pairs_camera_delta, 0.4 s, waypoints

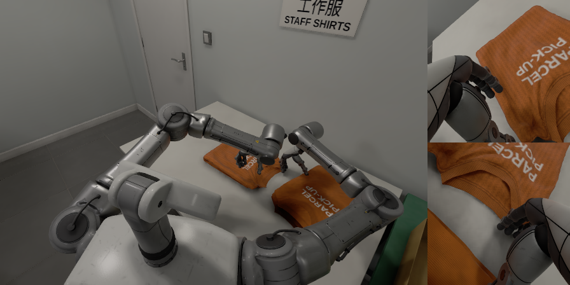R 385 139 996, 32 89 32, -63 -6 78, 97, tips 9 -5 134, 24 107 135, 7 107 135, -11 108 131. L 168 108 918, 12 83 54, 69 33 -65, 69, tips 12 -8 134, 25 -94 135, 6 -94 135, -12 -95 131. Base. Camera 792, -2 -78 -63

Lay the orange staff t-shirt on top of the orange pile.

R: position x=-1 y=-7 z=-3 rotation rx=+0.5 ry=-0.3 rz=+0.4 grip=-11 thumb thumb_x=+1 thumb_y=+7 thumb_z=+0 index index_x=+0 index_y=-7 index_z=+0 middle middle_x=+0 middle_y=-7 middle_z=+0 ring ring_x=+0 ring_y=-8 ring_z=+0 | L: position x=-2 y=+0 z=+2 rotation rx=+0.5 ry=-0.7 rz=+0.1 grip=+1 thumb thumb_x=+0 thumb_y=+0 thumb_z=+0 index index_x=+0 index_y=+0 index_z=+0 middle middle_x=+0 middle_y=+0 middle_z=+0 ring ring_x=+0 ring_y=+0 ring_z=+0 | base forward=+0 left=+0 turn_left=+0.0
